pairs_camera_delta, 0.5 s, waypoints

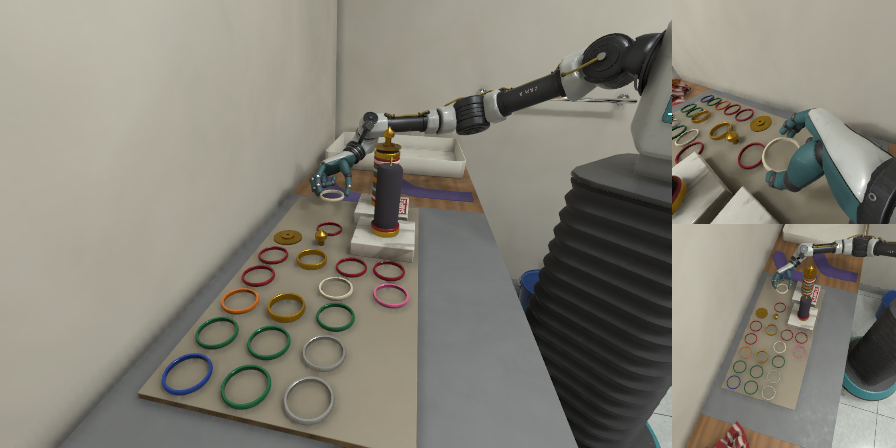R -9 -93 961, -1 93 -36, -99 -6 -14, 63, tips 16 8 124, 24 84 125, 6 88 125, -10 41 62, -22 40 57. Base. Camera 438, 2 -89 -45

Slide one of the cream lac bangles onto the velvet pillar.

position x=-24 y=-99 z=-142 rotation rx=-0.2 ry=+7.8 rz=+3.8 grip=-15 thumb thumb_x=+0 thumb_y=+4 thumb_z=+0 index index_x=+0 index_y=+0 index_z=+0 middle middle_x=+0 middle_y=-3 middle_z=+0 ring ring_x=+0 ring_y=+0 ring_z=+0 little little_x=+0 little_y=+0 little_z=+0 | base forward=+0 left=+0 turn_left=+0.0
